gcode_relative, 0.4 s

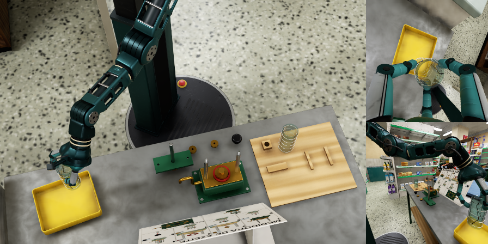R -52 -642 193, -38 -24 -89, -57 82 3, 51, tips 0 -33 152, 30 17 152, -30 17 152. Base. Camera 599 -1050 1668, -23 42 -88, 90 42 -4

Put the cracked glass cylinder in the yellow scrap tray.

G91 G1 X-0.1 Y-0.4 Z-35.0 A0.0 B0.0 C0.0 S36.9
